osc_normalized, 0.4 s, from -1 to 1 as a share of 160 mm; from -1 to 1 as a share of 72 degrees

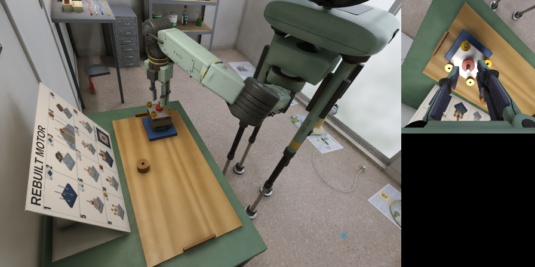R 561 -316 171, -1 -1 -100, -28 96 0, 34. Base. Camera 975 207 646, -58 -42 -69, -68 72 14

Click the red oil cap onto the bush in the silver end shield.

[-0.124, 0.089, 0.389, 0.006, 0.001, 0.000, 0.01, 0.000, 0.000, 0.000]
